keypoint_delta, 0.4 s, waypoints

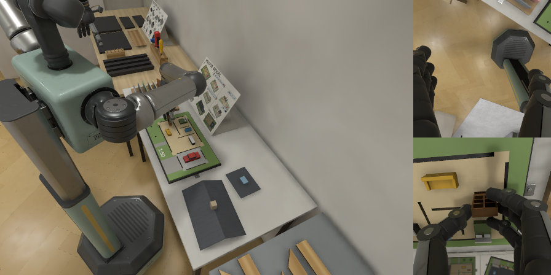R -150 942 1009, 0 100 0, -44 0 90, 29, tips 0 -21 145, 23 14 145, 0 26 147, -23 12 145. L -535 570 1164, 0 100 0, 75 0 -66, 126, tips 0 76 145, 23 -74 147, 0 -74 147, -23 -74 147. Base. Camera 995, 5 73 68, 100 -7 0

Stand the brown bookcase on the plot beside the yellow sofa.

R500507499494500515508499489t500509497i500501500m500483495r500500500 L500500500 B500500500
